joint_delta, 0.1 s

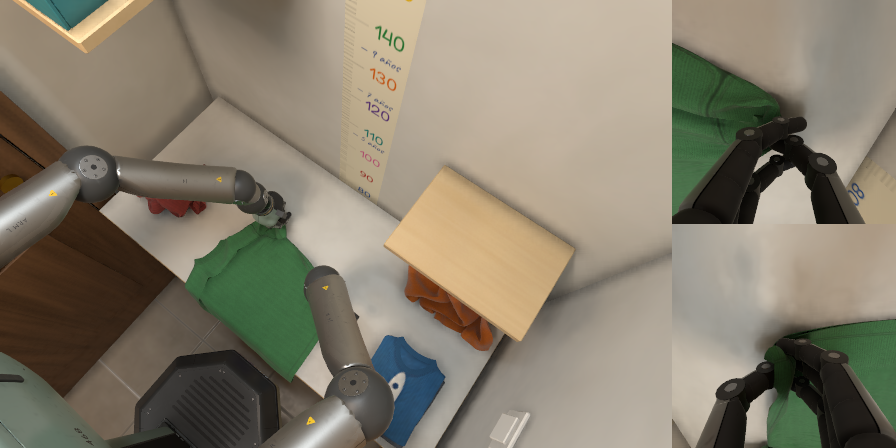R joints 79 20 -124 76 -45 -10 -31, 581 -143 31, 17 1 -98, -98 0 -17, 0, tips 0 -5 143, 23 1 143, 0 12 149, -23 0 144. L joints 77 9 -123 55 -44 -4 -28, 670 117 35, 26 -1 -97, 95 17 25, 0, tips 0 -9 140, 23 14 139, 0 -19 152, -23 13 139. Torso joints 865. Base. Camera 402 -284 1176, 28 21 -94, 61 -79 1

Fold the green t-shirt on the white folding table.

R502504500512499493504500t500509496i500500500m500486495r500500501 L503504501511498496503500t500484487i500500500m500536484r500499500 B519500500
